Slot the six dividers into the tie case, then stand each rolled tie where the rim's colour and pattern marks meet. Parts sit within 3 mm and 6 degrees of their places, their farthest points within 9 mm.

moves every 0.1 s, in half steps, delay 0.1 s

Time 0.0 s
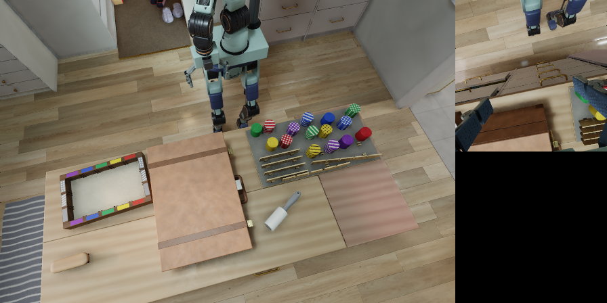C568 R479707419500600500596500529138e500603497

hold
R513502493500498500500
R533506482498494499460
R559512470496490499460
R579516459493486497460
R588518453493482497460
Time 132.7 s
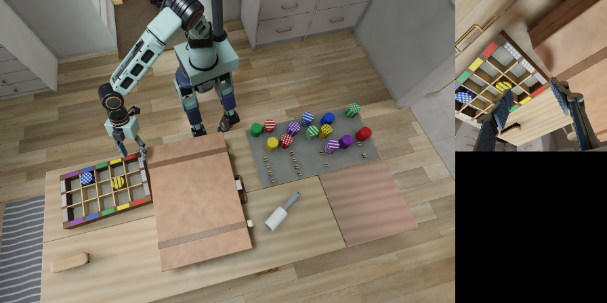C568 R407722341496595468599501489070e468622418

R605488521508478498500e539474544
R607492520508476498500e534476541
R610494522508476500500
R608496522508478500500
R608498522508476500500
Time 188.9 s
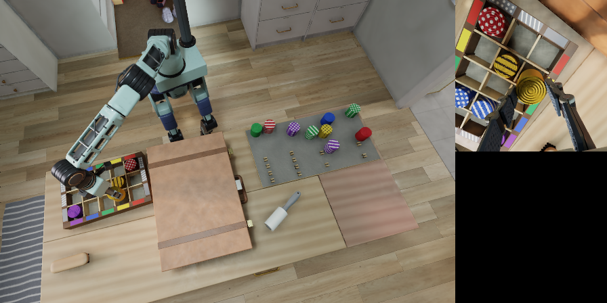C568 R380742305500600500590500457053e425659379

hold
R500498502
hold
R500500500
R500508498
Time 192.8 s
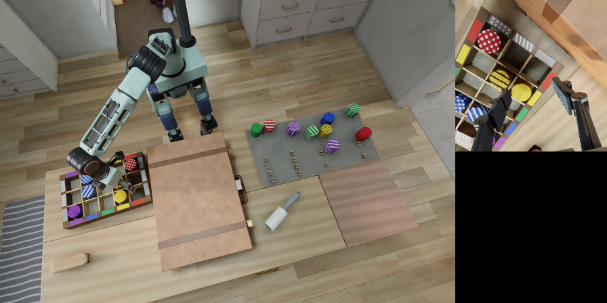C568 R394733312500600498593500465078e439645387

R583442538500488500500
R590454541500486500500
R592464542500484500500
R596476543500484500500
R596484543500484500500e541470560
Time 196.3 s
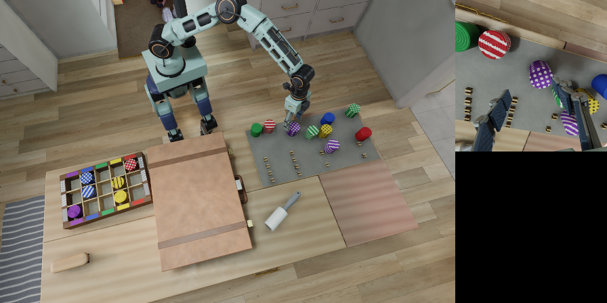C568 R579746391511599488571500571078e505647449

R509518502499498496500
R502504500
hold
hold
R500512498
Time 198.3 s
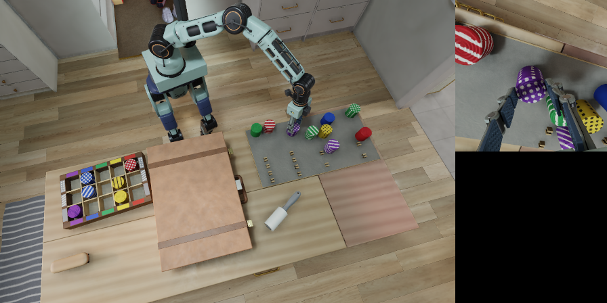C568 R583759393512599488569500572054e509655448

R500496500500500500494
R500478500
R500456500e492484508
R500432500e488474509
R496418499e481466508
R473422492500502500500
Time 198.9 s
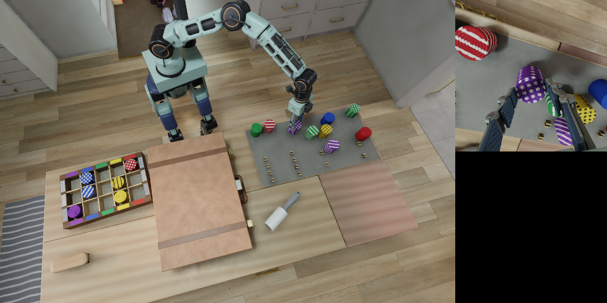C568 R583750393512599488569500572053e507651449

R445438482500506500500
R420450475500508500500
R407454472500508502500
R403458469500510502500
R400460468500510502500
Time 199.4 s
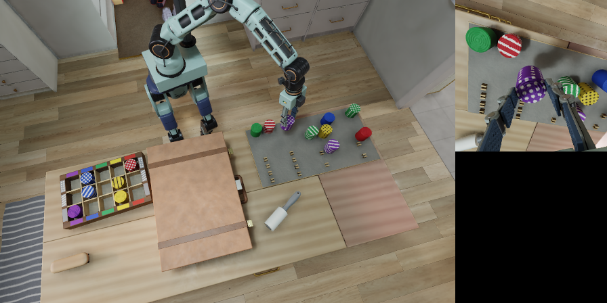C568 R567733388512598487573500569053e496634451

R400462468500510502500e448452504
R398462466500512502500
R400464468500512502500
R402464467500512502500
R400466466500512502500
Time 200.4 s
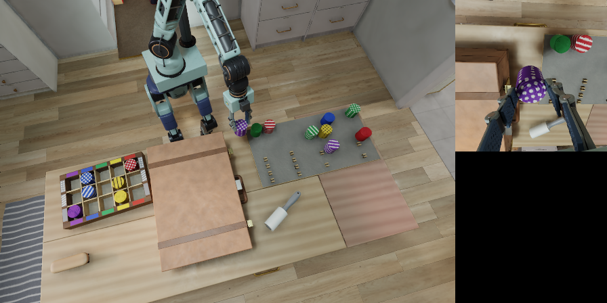C568 R511713370509598485586500550053e464611451

R397480464500518502500
R396482467500518502500
R398486466500518500500
R396490467500518500500
R394492467500518502500e478496495
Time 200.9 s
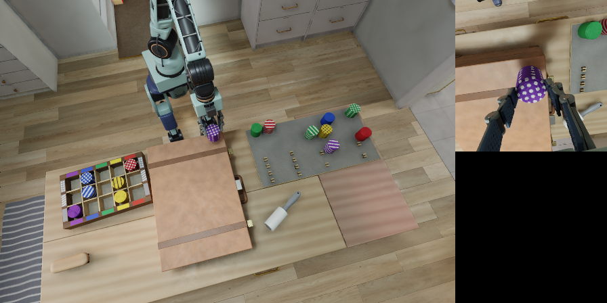C568 R482708361507599484594499535053e451607450

R392494468499520502500e488498493
R394496467499520502500
R394500469500520500500
R396502469500520500500
R392504470499520502500
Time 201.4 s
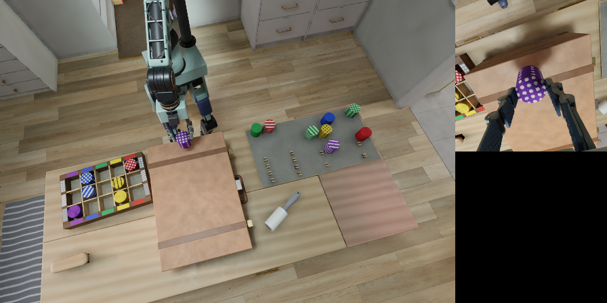C568 R453706353504599484598499517053e446607447

R392506470499520502500
R393508471500520500500
R393512471500520500500e513518450
R395514473499518502500
R395518473499518502500
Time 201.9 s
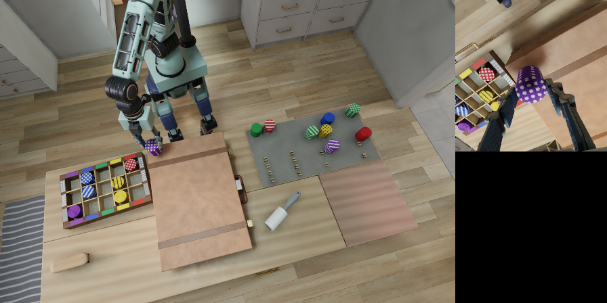C568 R422708345501599484600499498053e448610436

R393520473499518502500
R393524473498516500500
R398526474500514500500
R398528474500514502500e476536430
R396530475499516502500e470538433
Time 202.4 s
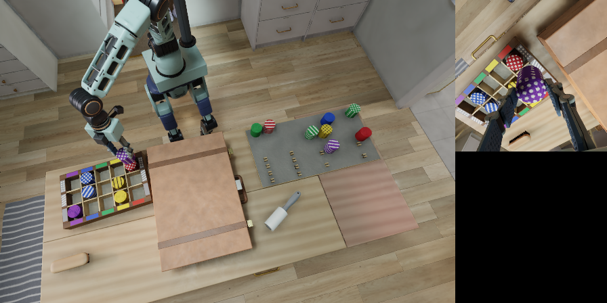C568 R393715339498599484598499483053e443617417

R398532476498514500500e459540438
R398532474498512500500e451544439
R397532473499512502500
R395532473499512502500
R395532473499512502500
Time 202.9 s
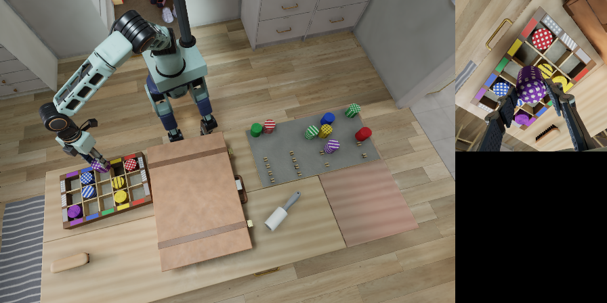C568 R365724332496599485595500470053e430630399

R397532473498512500500
R399534472498510500500
R399536472499508502500
R403538473499508502500e425572476
R412538475498508500500e427576484
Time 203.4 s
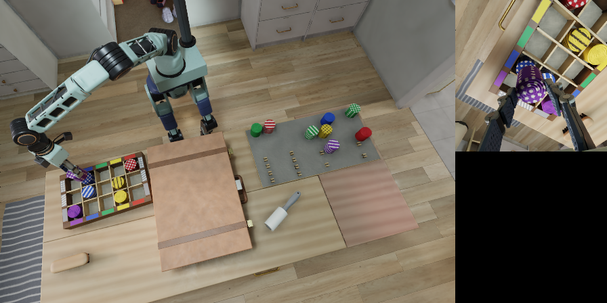C568 R336733325494599486592500461053e408647388

R436538482498506500500
R462534488
R486518493497502503500
R499506496499502502500
hold
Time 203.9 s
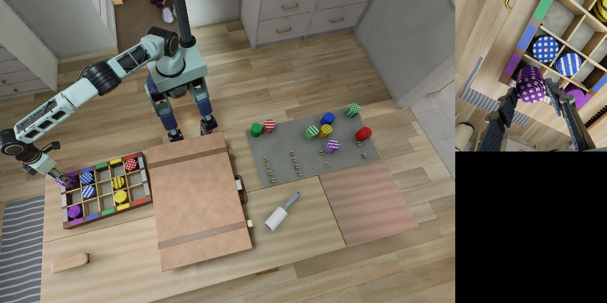C568 R321743321493599485590500456053e394661386

hold
R498506500
R499514502
R499528502
R500540500
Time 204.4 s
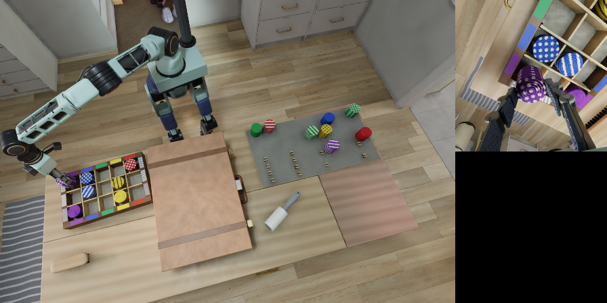C568 R321744321493599485590500456053e395662385

R500546500
R500546500
R500540500
R500534500
R500524500
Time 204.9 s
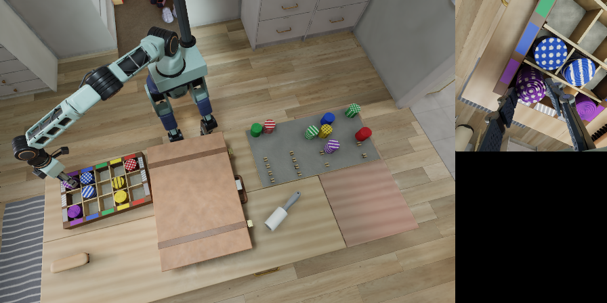C568 R321756321493599485590500456053e394666384

R500514500
R500506502
hold
hold
R500500500500500500500
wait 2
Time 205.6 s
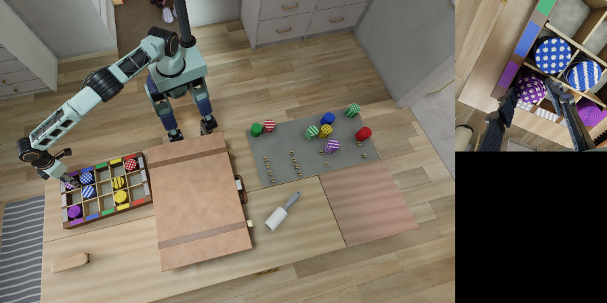C568 R321759321492598484590500456053e394667383

hold
R500500500500500500513
hold
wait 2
R500494500
R500476500
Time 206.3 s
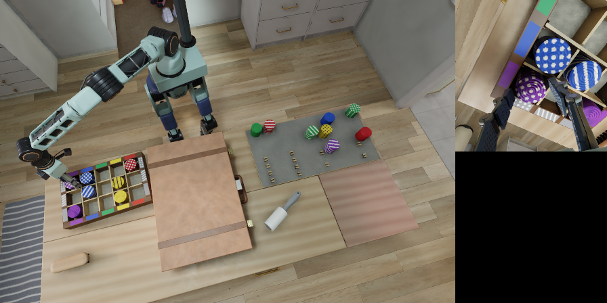C568 R321759321492598484590500456067e394667383

R511458504500498500511
R535446510500494500500
R564444518500492500500
R584448524502490500500
R597454527502488500500
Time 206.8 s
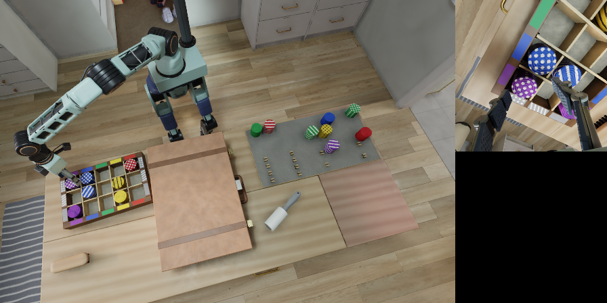C568 R328748323493598484591500459078e401656385

R601458528502486500500e582428526
R601460528502486500500e579436531
R603462527502484500500e571440539
R600464526502484500500e564444545
R602466526501484498500e558446548
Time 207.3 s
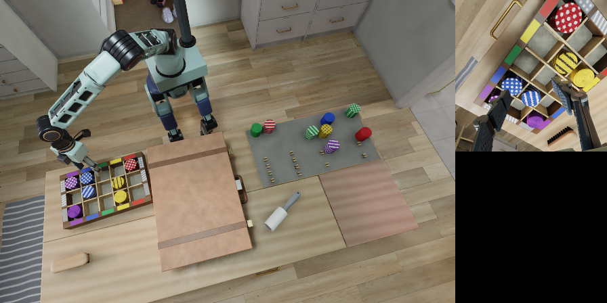C568 R355736330495598483596500472078e423636394

R604466525501482498500e555450553
R602468526502480500500
R604468525502478500500
R604470523502478500500
R603472521502478500500
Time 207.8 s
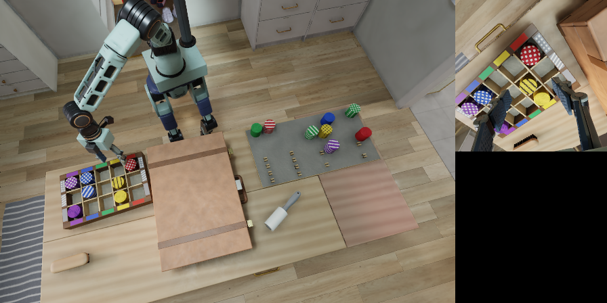C568 R384727337498598482599500489078e438621410

R605474521502476500500
R605474521501474498500e523474556
R603476521501474498500
R607478520502474500500
R609480520502474500500
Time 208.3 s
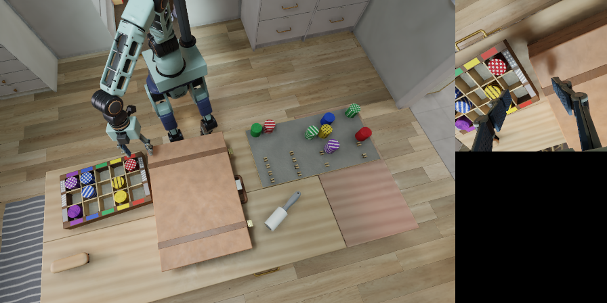C568 R413720343502598483599500513078e445613427

R605482521501474498500
R606484523500472498500
R606486525500472500500
R609488528502472500500
R605492529501472498500
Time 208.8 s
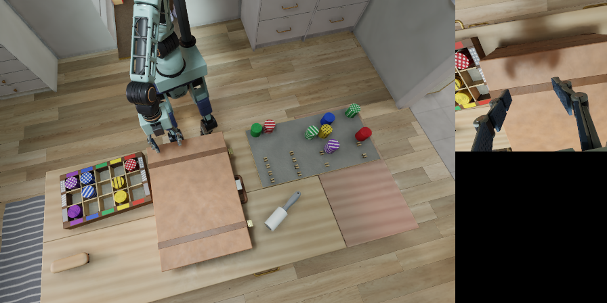C568 R443715348506598483593501538078e446609439

R605494529500474498500
R604498533500476498500e516500517
R605504535502476500500
R603508538502476500500
R600514541500478498500
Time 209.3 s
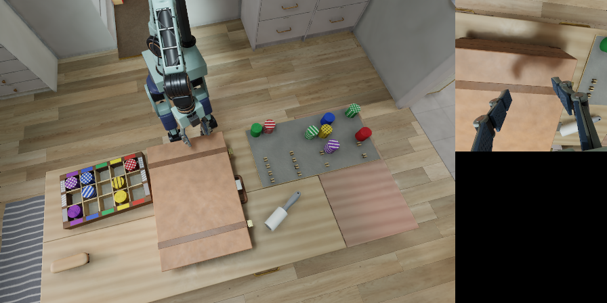C568 R473714357510599486581501559078e449608444

R596518543500478498500
R597526547500478498500
R597532547500482498500
R589538549502484500500
R587544550502482500500
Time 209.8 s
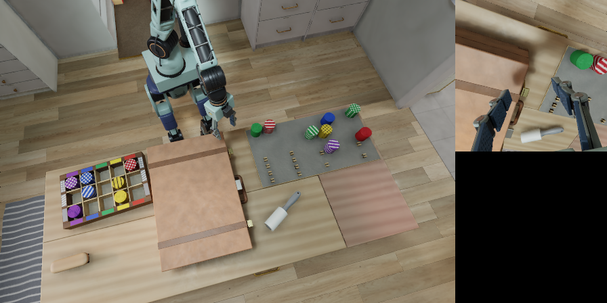C568 R500720368512598488567501574078e456610446

R585550550500484498500
R582554551500486498500e551522507
R575558550500486498500e555526506
R571562549500486498500
R566566546500488498500
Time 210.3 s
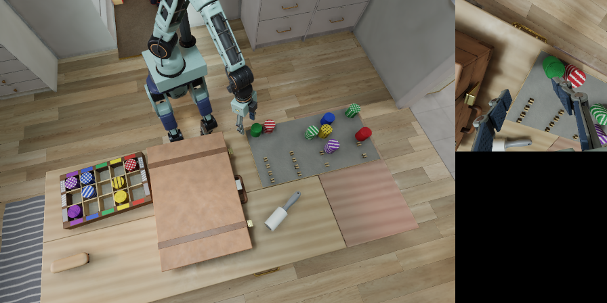C568 R524734382514599490555500583078e470615447

R555566541500490498500
R537556526500492500500
R517538510
R505518503501498498500
hold
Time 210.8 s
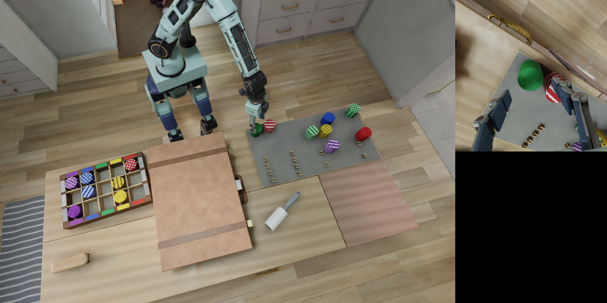C568 R536750391514599491548501588078e482623446

R498498500
hold
R500504500
R499514502
R499524502498500500500
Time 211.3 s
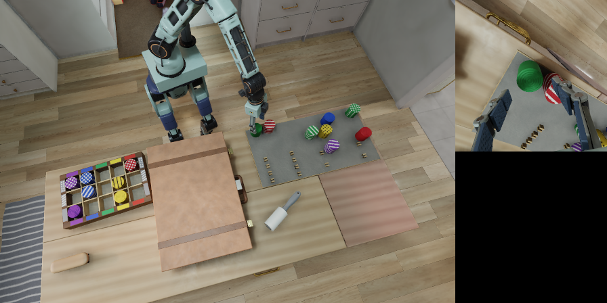C568 R536751391515598492548500588078e481623445

R500530500
R500530500
R500522500
R499514502
R500508500
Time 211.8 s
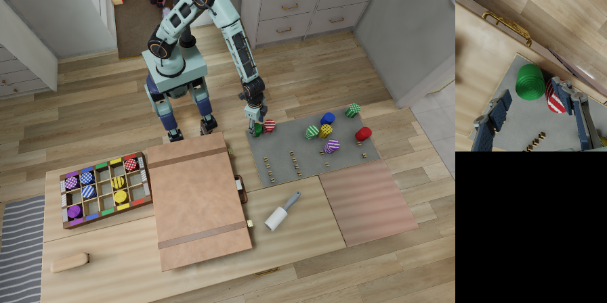C568 R536758391515598491548500588078e485626443

hold
hold
hold
R500498500500500500471
hold
hold
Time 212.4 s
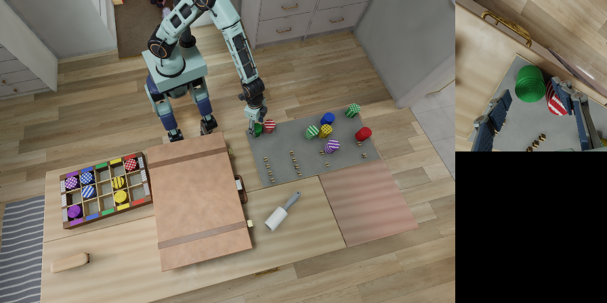C568 R536758391515598491548500588075e485626442

hold
hold
hold
R500492500
R500474500500500500494
R500450500
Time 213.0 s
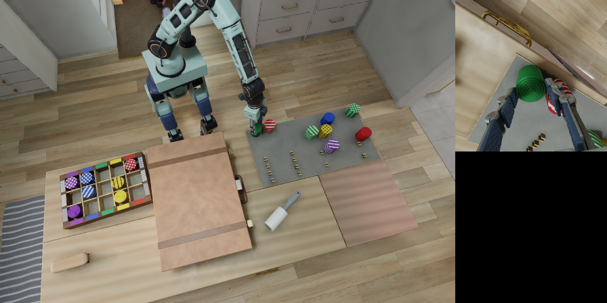C568 R536758391515598491548500588053e485626443

R500426502
R493414496500502500500e464468529
R474416485500508502500
R457420473500512502500
R442424462502512500500
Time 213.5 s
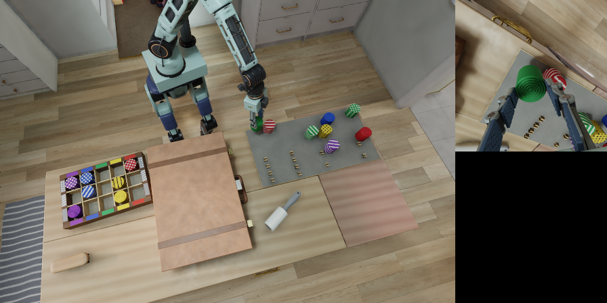C568 R534738390515598491550501587053e475618449

R432428456502514500500
R430434455500516500500
R428440457500516502500
R424444454500518502500
R421448451500518502500
